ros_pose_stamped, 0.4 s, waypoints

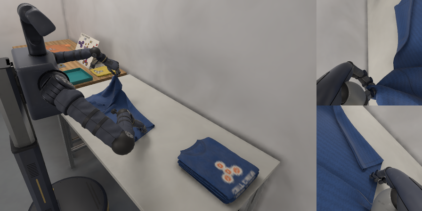R 447 -156 25, -3 -1 -100, 95 31 -3, 96, tips 15 -12 123, 21 106 124, 4 106 125, -13 106 122, -28 104 102. L 550 330 212, 36 29 -89, -64 77 0, 0, tips 17 -44 122, 22 -57 125, 8 -53 123, -10 -43 56, -22 -42 51. Base. Camera -37 -1074 876, 49 70 -52, 83 -55 5
right_pose: {position: {x: 0.4472, y: -0.1563, z: 0.0253}, orientation: {x: -0.587, y: -0.809, z: 0.014, w: 0.009}}
right_gripper: {position: 0.0960}
right_thumb: {thumb_x: 0.0146, thumb_y: -0.0119, thumb_z: 0.1230}
right_index: {index_x: 0.0214, index_y: 0.1059, index_z: 0.1241}
right_middle: {middle_x: 0.0039, middle_y: 0.1062, middle_z: 0.1254}
right_ring: {ring_x: -0.0127, ring_y: 0.1065, ring_z: 0.1219}
right_little: {little_x: -0.0281, little_y: 0.1045, little_z: 0.1021}
left_pose: {position: {x: 0.5505, y: 0.3300, z: 0.2120}, orientation: {x: -0.328, y: 0.914, z: 0.080, w: 0.225}}
left_gripper: {position: 0.0000}
left_thumb: {thumb_x: 0.0173, thumb_y: -0.0442, thumb_z: 0.1221}
left_index: {index_x: 0.0223, index_y: -0.0573, index_z: 0.1254}
left_middle: {middle_x: 0.0079, middle_y: -0.0529, middle_z: 0.1234}
left_ring: {ring_x: -0.0099, ring_y: -0.0432, ring_z: 0.0561}
left_little: {little_x: -0.0219, little_y: -0.0420, little_z: 0.0513}
base: {forward: 0.0000, left: 0.0000, turn_left: 0.000}

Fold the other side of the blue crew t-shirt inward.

right_pose: {position: {x: 0.4476, y: -0.1561, z: 0.0216}, orientation: {x: -0.587, y: -0.809, z: 0.014, w: 0.009}}
right_thumb: {thumb_x: 0.0147, thumb_y: -0.0121, thumb_z: 0.1235}
right_index: {index_x: 0.0213, index_y: 0.1061, index_z: 0.1245}
right_middle: {middle_x: 0.0040, middle_y: 0.1063, middle_z: 0.1254}
right_ring: {ring_x: -0.0126, ring_y: 0.1064, ring_z: 0.1219}
right_little: {little_x: -0.0284, little_y: 0.1045, little_z: 0.1018}
left_pose: {position: {x: 0.5482, y: 0.3291, z: 0.2123}, orientation: {x: -0.327, y: 0.914, z: 0.084, w: 0.225}}
left_thumb: {thumb_x: 0.0191, thumb_y: -0.0699, thumb_z: 0.1085}
left_index: {index_x: 0.0199, index_y: -0.0399, index_z: 0.1179}
left_middle: {middle_x: 0.0053, middle_y: -0.0412, middle_z: 0.1171}
left_ring: {ring_x: -0.0102, ring_y: -0.0427, ring_z: 0.0556}
left_little: {little_x: -0.0214, little_y: -0.0413, little_z: 0.0515}
base: {forward: 0.0001, left: 0.0000, turn_left: 0.000}
